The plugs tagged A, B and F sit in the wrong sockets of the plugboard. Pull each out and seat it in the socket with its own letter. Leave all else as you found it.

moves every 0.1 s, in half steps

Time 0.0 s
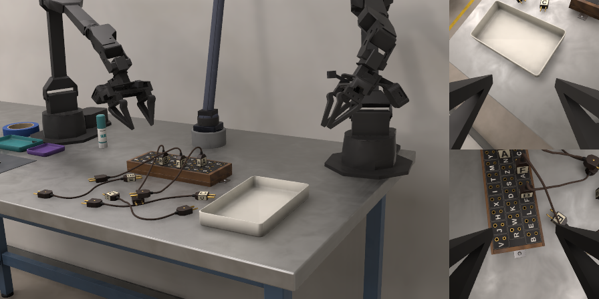C516 R449588608538585463432499427066 L553576547441579483495518598066

R504482495495500496500 L498490495497500501473
R494480499 L492484494494508499500
R477478507497500497500 L484474493486522496500
R452472520 L467468490477544492500
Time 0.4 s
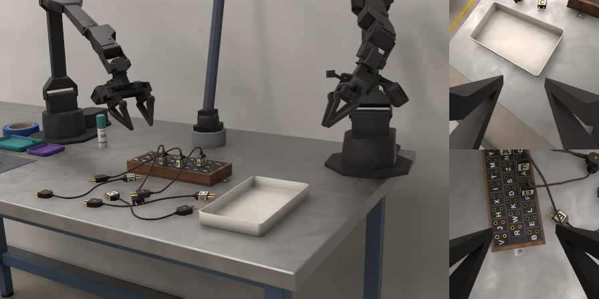C516 R448589609539585464432500427066 L552575547441579484501521598040

R424462528 L450466489468564488500
R408458536 L431472487457586483500
R400458543 L413478488449604482500
R398458549 L398482492443618481500
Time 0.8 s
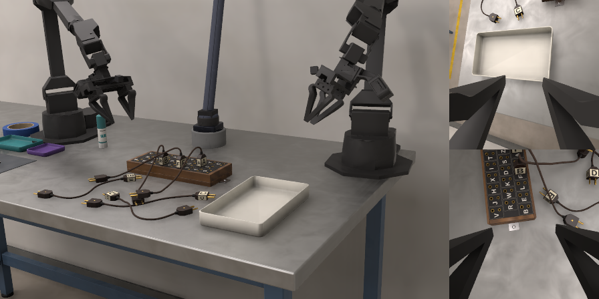C516 R434585615539585464432500426066 L542573546444582494548538579039

R398460549496502498500 L389482499442626483500
R400462548 L381482506442628487500
R405464546 L375482515443630490500
R422470538 L371482524443630495500
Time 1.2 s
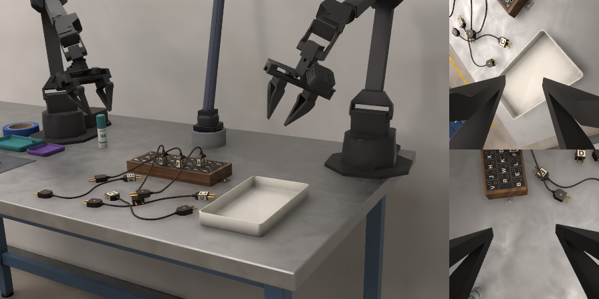C516 R419581623538585463432499427066 L525572548451587507587548514039

R445478526499502497500 L368482536444630497500
R468484514 L368486546445632500500
L366490556446632503500
L366496570447632505500
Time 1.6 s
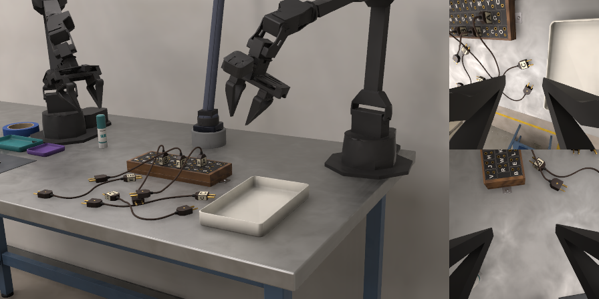C516 R413580626538585464432500427066 L505573556460591514569540440039

L368500581448632508500
L368504597450632509500
L370508606451632511500
L376514616456626511500
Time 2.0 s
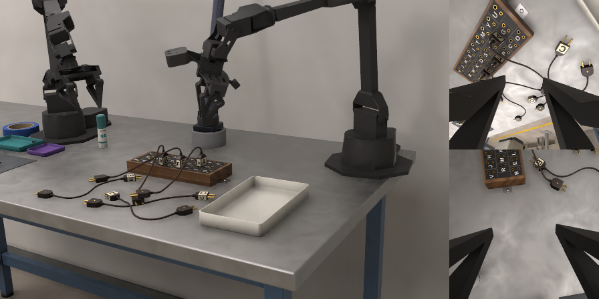C516 R413580626538585464432500427066 L488576569468593517515522404039

L388520619459616513500
L407522606468598512500
L428520584475576511500
L447512555483550510500
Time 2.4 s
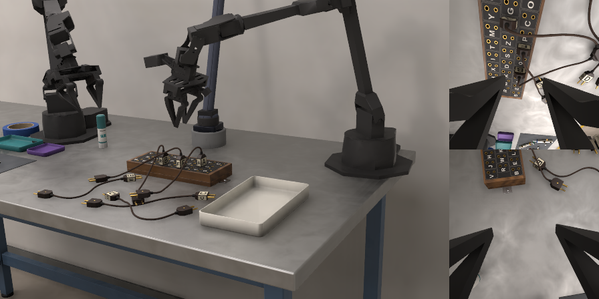C516 R413580626538585464432500427066 L473583588475595517454503411039

L465504530490530509500
L476494515494516508500
hold
hold
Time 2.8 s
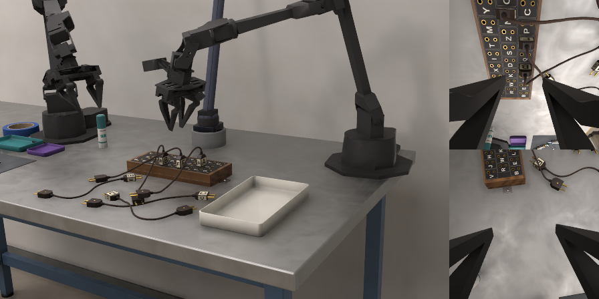C516 R413580626538585464432500427066 L471585591476596516447501415039

hold
L480486506499500508496
L472494509501498507500
L460506515505496509500
L453518523507496510500
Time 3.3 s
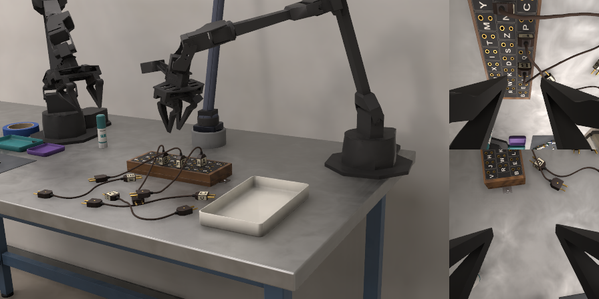C516 R413580626538585464432500427066 L469587591475596517447501415035

L452540525508496508500
L456560524
L467568520504498506500
L476568514502498505500
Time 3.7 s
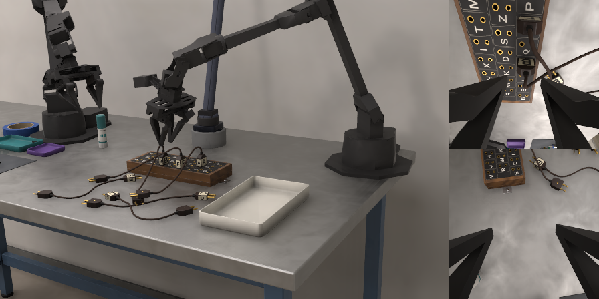C516 R413580626538585464432500427066 L464595594474595519449503414035

L487560510
L491546505
L492528503
L494514504
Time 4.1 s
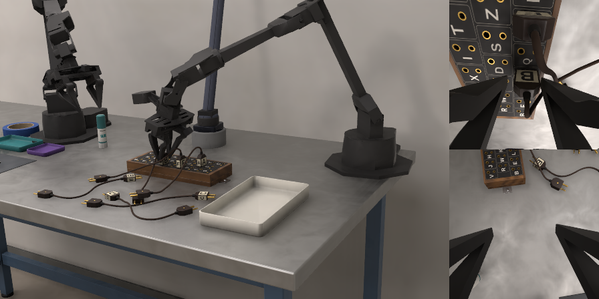C516 R413580626538585464432500427066 L462606595473594519450503414035

hold
hold
hold
hold
L492488499498500504465
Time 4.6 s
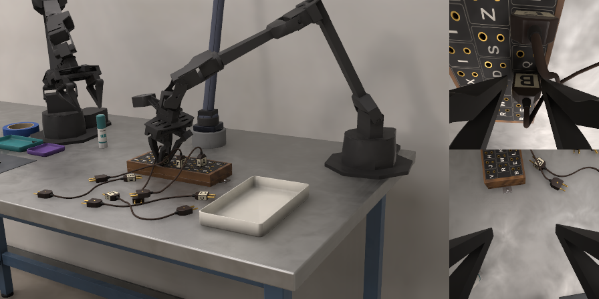C516 R413580626538585464432500427066 L462607595473594519450503414035

L485482494498498504500
L484482491
L485482494500498504500
hold
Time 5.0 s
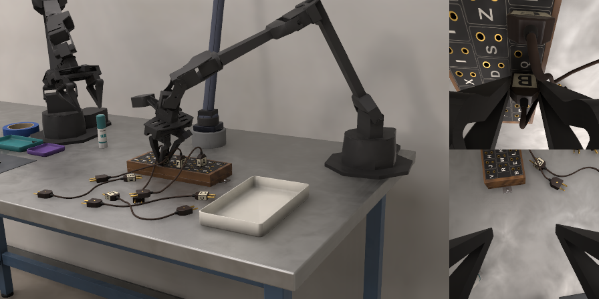C516 R413580626538585464432500427066 L462607594474595519450503414024

hold
L479448493499498513500
L474416490499498517500
L477402492
L478396495498498514500
L465402509499498513500
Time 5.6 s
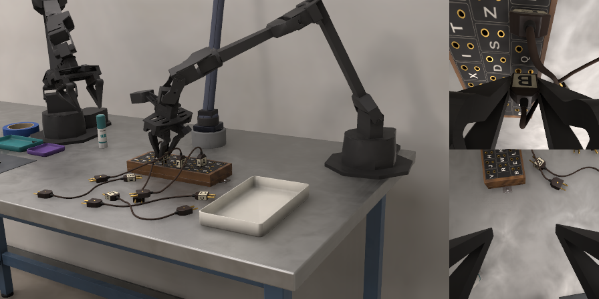C516 R413580626538585464432500427066 L461603594474595519450504414024

L448420527499500508500
L432446544499502506500
L424472558
L426484555500504504500
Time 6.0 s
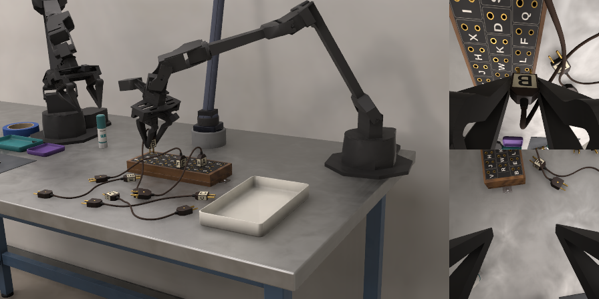C516 R413580626538585464432500427066 L453598600473594519450504414024

L433484543
L446488529
L459490519
L475496513
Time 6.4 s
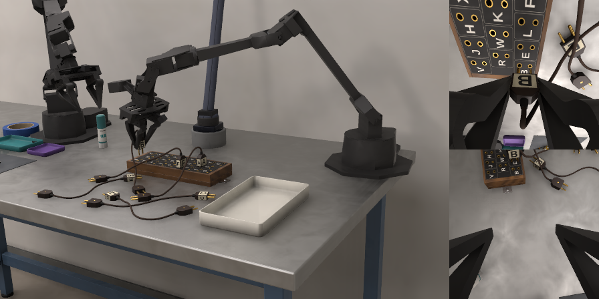C516 R413580626538585464432500427066 L446600604474595520449504414024

L487496510500500504500
L490492507500500504500
hold
hold
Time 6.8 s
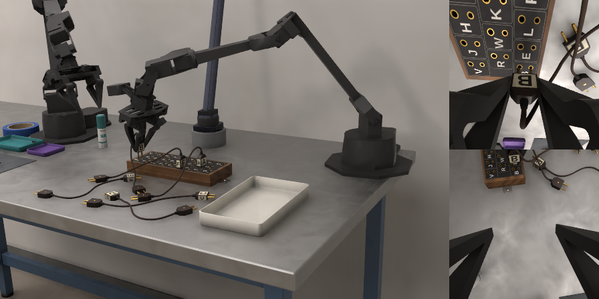C516 R413580626538585464432500427066 L446602604474595520449504414024

hold
L490486507500502504500
L490490509
L490492509
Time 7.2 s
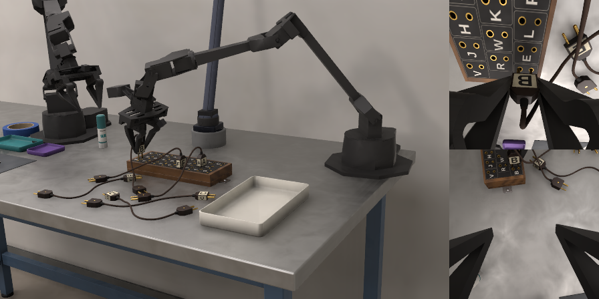C516 R413580626538585464432500427066 L446603604475595520449504414024

L488490508
L486490507
L486492507
hold
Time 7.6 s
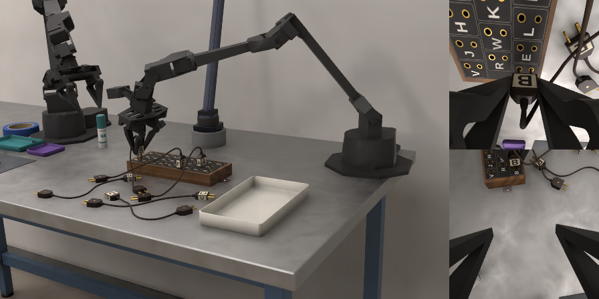C516 R413580626538585464432500427066 L445604605474595520449504414024

L490492507500504504500
hold
hold
L502506505502502501500
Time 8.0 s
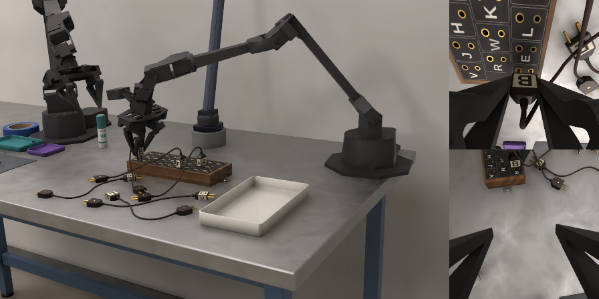C516 R413580626538585464432500427066 L445605605474595520448504414024

L509528504502500496500
L516548503501500494500
L521560503499502488500
L524558504499502487500
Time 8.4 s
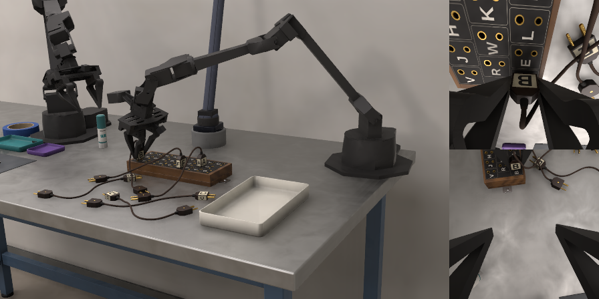C516 R413580626538585464432500427066 L445607604474595520449504414024

L523550503
L507506503499502497500
L492466503499500506500
L488450503500500511500
L486444502
L486450502
L488456503
L488458501500500509500
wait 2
L490458502500500509515
hold
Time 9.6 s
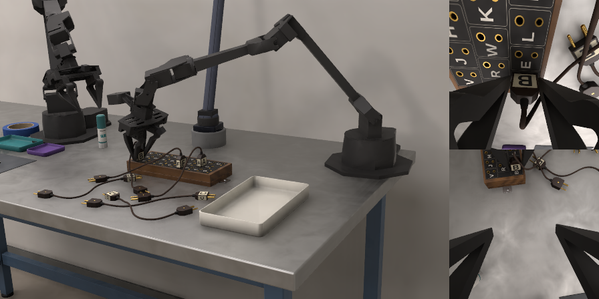C516 R413580626538585464432500427066 L445607604474595520449504414029

hold
hold
L488458501
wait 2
L497444497
L506426492499500508500
L518396484
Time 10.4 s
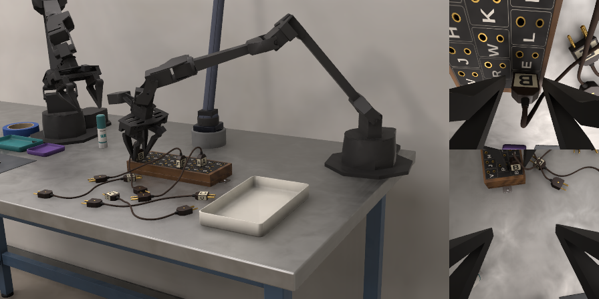C516 R413580626538585464432500427066 L446606605474595520449504414039

L532374473
L552378457
L573396443
L593426434
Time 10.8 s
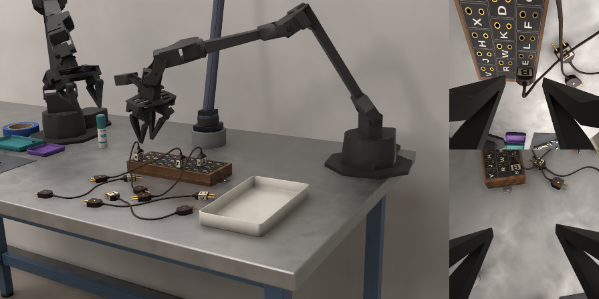C516 R413580626538585464432500427066 L453594600474595520448504415039

L603452430500498509500
L602484433
L589512441499496508500
L559546465
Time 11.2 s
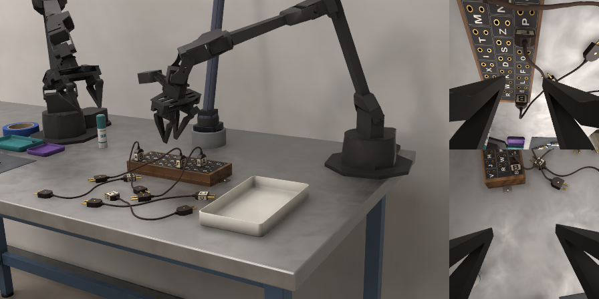C516 R413580626538585464432500427066 L469593590473594520448504414039

L526566490498498504500
L505562504
L495550507
L495534507
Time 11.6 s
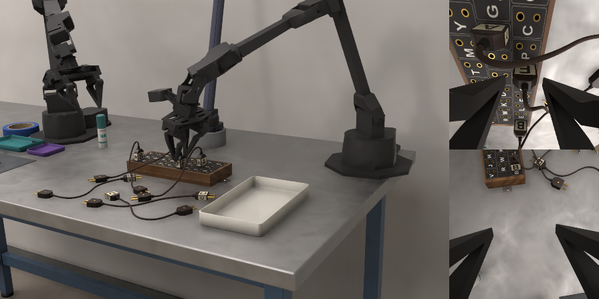C516 R413580626538585464432500427066 L473604588473594519450503414039

L494516504
hold
L496498505
hold
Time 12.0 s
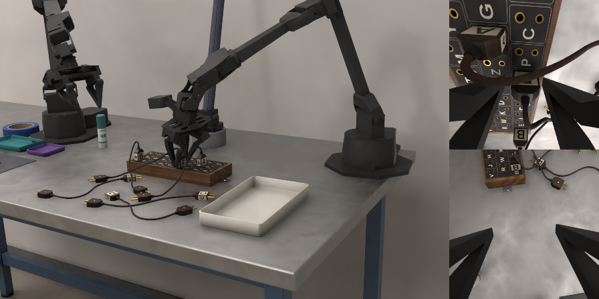C516 R413580626538585464432500427066 L472607588473594519450503414039

hold
L496494505499500502461
hold
hold
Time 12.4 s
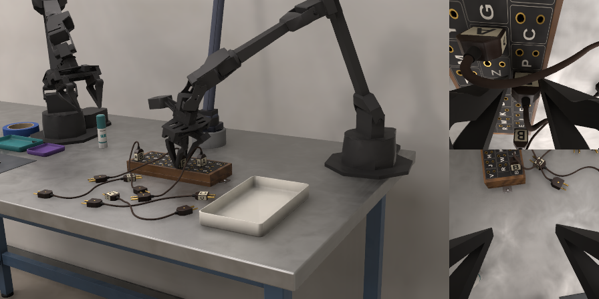C516 R413580626538585464432500427066 L472608588473594519450503414029

L495492502
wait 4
L484458502499500508500
L475428498498500514500
L476412500
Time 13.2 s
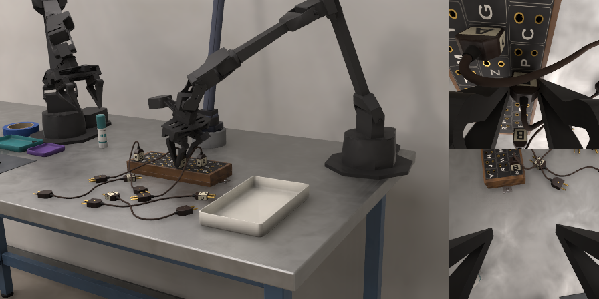C516 R413580626538585464432500427066 L472607588473595519450503414024

L476404505497500512500
L462408516498500510500
L444428528499502508500
L437456538
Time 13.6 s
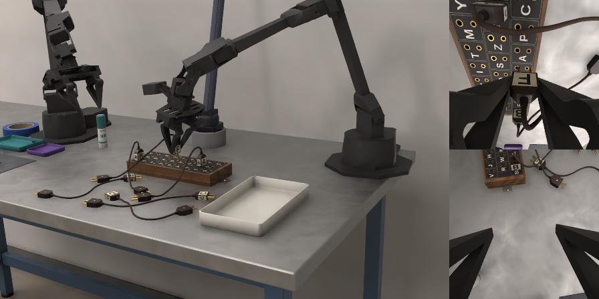C516 R413580626538585464432500427066 L469599589472594518450502413024

L436482540
L447494531
L457496523
L475500513500500504500
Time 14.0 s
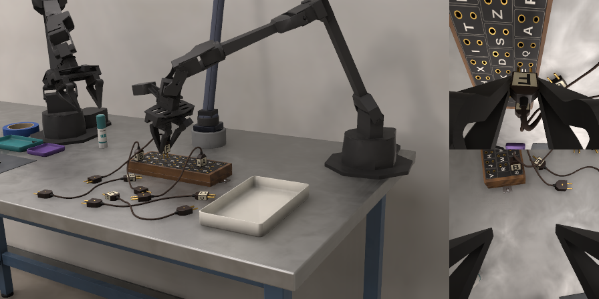C516 R413580626538585464432500427066 L462601595473595519449503414024

L488500508499500502500
L491496505
hold
hold
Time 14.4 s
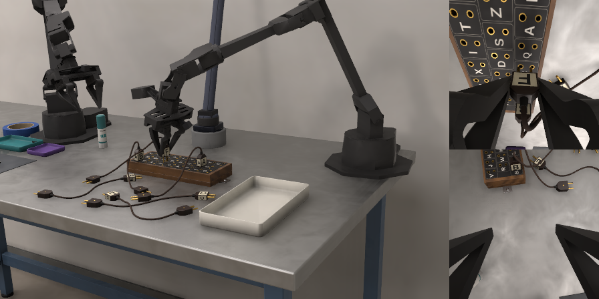C516 R413580626538585464432500427066 L462602595474595519449503414024

hold
L491488505
L489490504
L489492504
L489496504500500504500
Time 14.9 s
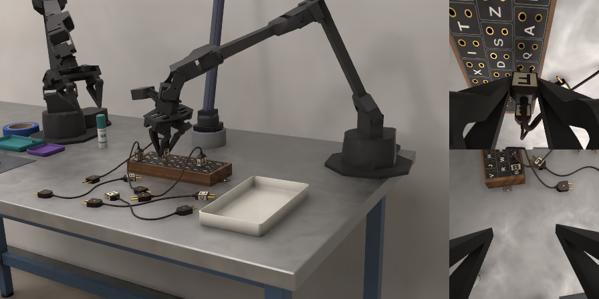C516 R413580626538585464432500427066 L462603595474595519449503414024

L489496504
L489498504
L489496504500500504500
hold
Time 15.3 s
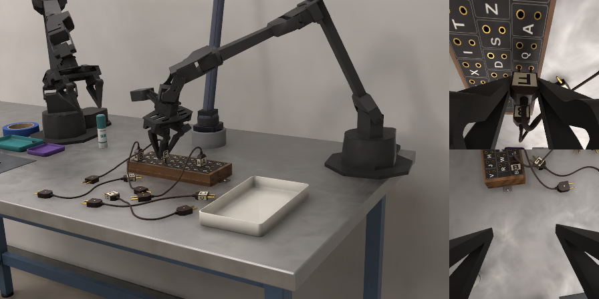C516 R413580626538585464432500427066 L461604595474595519449503414024

hold
L501512503502502501500
L510530502503502497500
L516548503503502493500
L521554503503502488500
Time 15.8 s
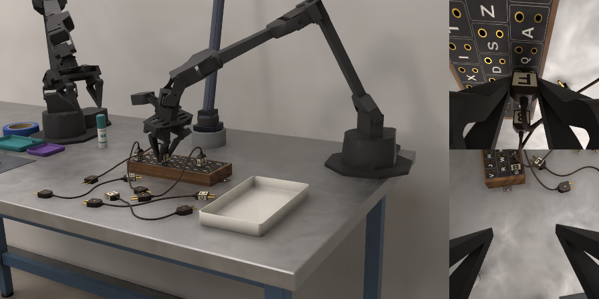C516 R413580626538585464432500427066 L461606595473594519449503414024

L523550503
L521544503
L506508501501502498500
L491474500499500506500
L487464499500500509500
L485458500500500511500
L487462499
L489466500499500508500
L489468500
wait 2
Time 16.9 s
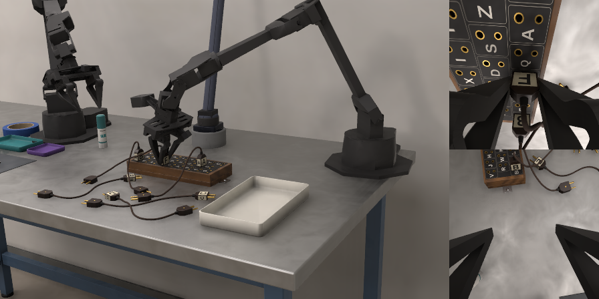C516 R413580626538585464432500427066 L461607595474594520449504414024

L489468500499500508515
hold
hold
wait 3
L497456497499500506500
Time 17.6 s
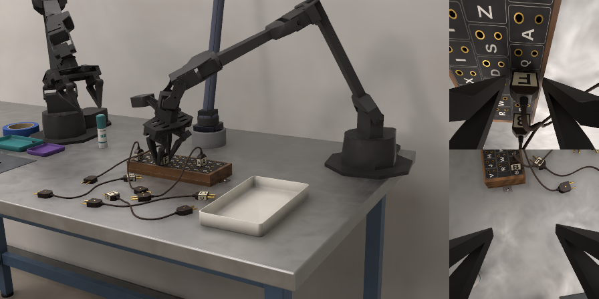C516 R413580626538585464432500427066 L461607595474594520449504414039

L503438493
L510402487500500509500
L516372479499498513500
L543376473499498513500
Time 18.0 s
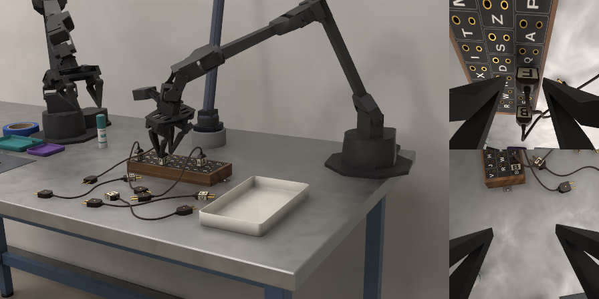C516 R413580626538585464432500427066 L464601594474594521448505414039

L570400470499498508500
L599436469
L608466469498498505500
L596498475
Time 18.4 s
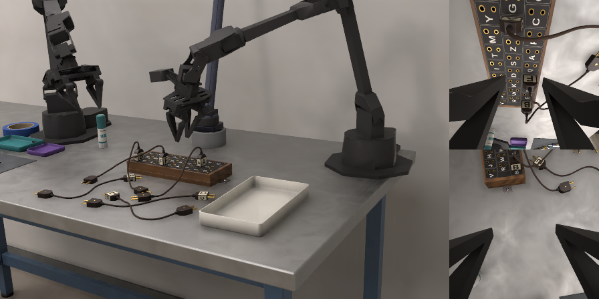C516 R413580626538585464432500427066 L476591590473594521449504414039

L575530483497496507500
L540556498498498504500
L511568509499498502500
L493558512
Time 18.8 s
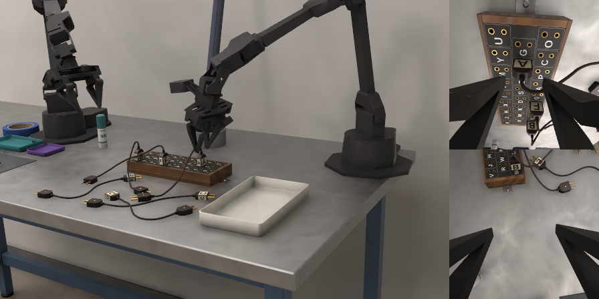C516 R413580626538585464432500427066 L486599588472594519450503413039

L488550512
L489532510
L492516508
hold
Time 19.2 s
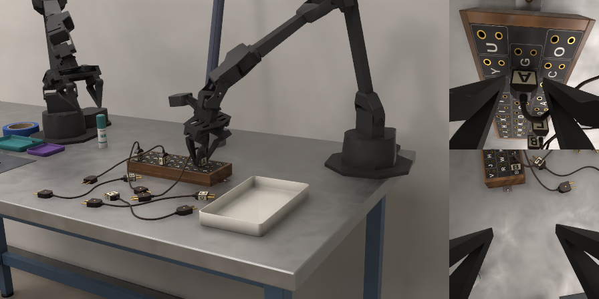C516 R413580626538585464432500427066 L484607589473594519451503413039

hold
hold
L496496505499502502461
hold
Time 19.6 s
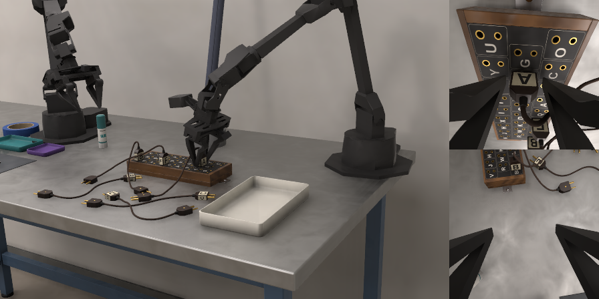C516 R413580626538585464432500427066 L484607589473594519451503413038

hold
hold
L496494505
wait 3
L484464502499500508500
L474436499498500514500
L477420498
